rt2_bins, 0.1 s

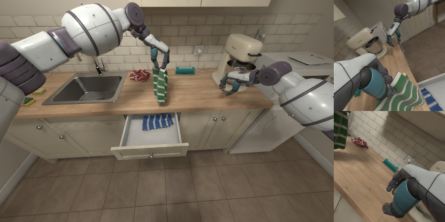R 753 -426 1045, 25 7 -97, 93 26 26, 36, tips 21 29 154, 30 86 155, 5 86 155. L 821 -25 1170, 1 1 -100, -13 99 1, 0, tips 21 -44 154, 31 -63 155, 6 -63 154. Base. Head -5 45. Camera 195 -7 1448, 70 -6 -71, -9 -100 0

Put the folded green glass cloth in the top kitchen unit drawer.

0 128 128 128 128 128 128 177 128 128 128 128 128 128 128 128 128 120 122 128 127 128 125 255 128 128 128 128 128 128 128 128 128 128 128 128 128 128
